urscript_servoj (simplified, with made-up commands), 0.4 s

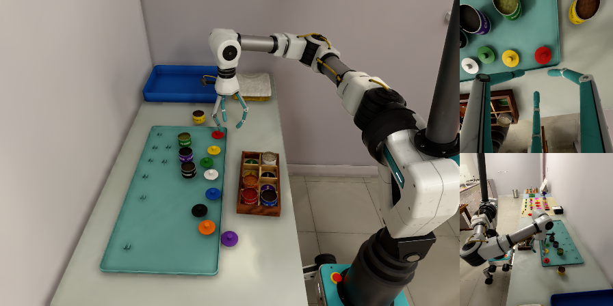R joints 109 78 -82 99 -87 102 -28, 516 -415 82, -2 0 -100, -64 -76 1, 59, tips 0 -36 200, 31 18 199, -31 18 199. Torso joints 169. Base. Camera 482 488 753, 2 -74 -67, -100 -3 0
servoj([1.8954, 1.3555, -1.4395, 1.7298, -1.5216, 1.7848, -0.4893])
rq_move(169)
set_thumb([0.000, -0.036, 0.200])
set_index([0.031, 0.018, 0.199])
set_middle([-0.031, 0.018, 0.199])
set_torso([0.169])
set_base([0.000, 0.000, 0.0000])

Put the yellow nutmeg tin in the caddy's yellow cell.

servoj([1.9343, 1.2171, -1.4986, 1.2810, -1.5981, 1.7523, -0.8075])
